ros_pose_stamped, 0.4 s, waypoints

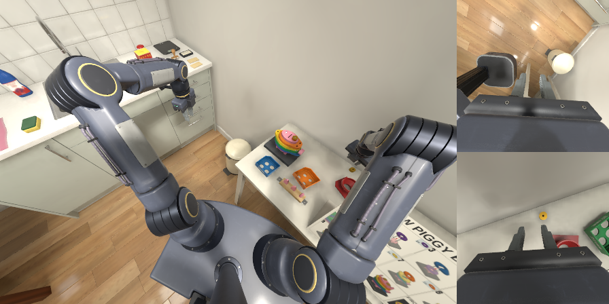R 601 -410 99, 30 -28 -91, -67 -74 0, 34. L 469 400 219, 0 0 -100, 100 0 0, 29. Base. Camera 38 26 749, 49 20 -85, 37 -93 0
right_pose: {position: {x: 0.6014, y: -0.4103, z: 0.0986}, orientation: {x: 0.913, y: -0.349, z: 0.195, w: 0.077}}
right_gripper: {position: 0.0344}
left_pose: {position: {x: 0.4691, y: 0.4003, z: 0.2194}, orientation: {x: -0.707, y: -0.707, z: 0.002, w: 0.000}}
left_gripper: {position: 0.0285}
base: {forward: 0.0000, left: 0.0000, turn_left: 0.000}

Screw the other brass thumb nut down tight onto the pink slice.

right_pose: {position: {x: 0.6053, y: -0.4610, z: 0.0762}, orientation: {x: 0.944, y: -0.219, z: 0.242, w: 0.057}}
left_pose: {position: {x: 0.4690, y: 0.3991, z: 0.2198}, orientation: {x: -0.707, y: -0.707, z: 0.002, w: 0.000}}
base: {forward: 0.0000, left: 0.0001, turn_left: 0.000}
